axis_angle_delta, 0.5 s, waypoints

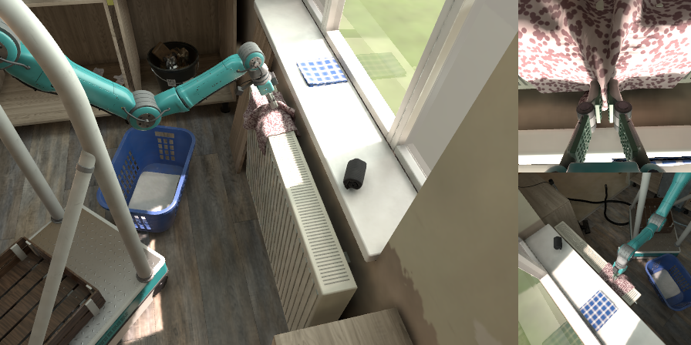R 921 -469 848, 28 -28 -92, 71 70 0, 5. Camera -91 -977 1813, 56 30 -77, 53 -85 5

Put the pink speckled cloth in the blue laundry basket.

position: -4.0 4.0 6.6; rotation: -0.71 -0.70 0.01 10.2; gripper: 0.4
